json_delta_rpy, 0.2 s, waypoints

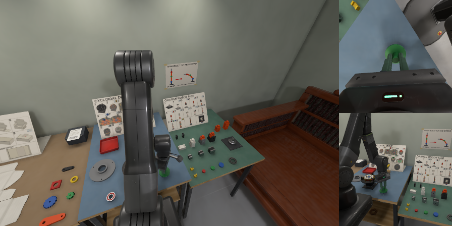R 318 -142 41, 0 0 -100, -81 58 0, 19. Base. Camera -86 -30 740, 77 -27 -58, -33 -94 0

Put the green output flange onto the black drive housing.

{"arm": {"position": {"x": 0.5, "y": 1.2, "z": 11.9}, "rotation": {"roll": 0.2, "pitch": -0.7, "yaw": 0.1}, "grip": 0.00}, "base": {"forward": 0.4, "left": -0.2, "turn_left": 0.0}}
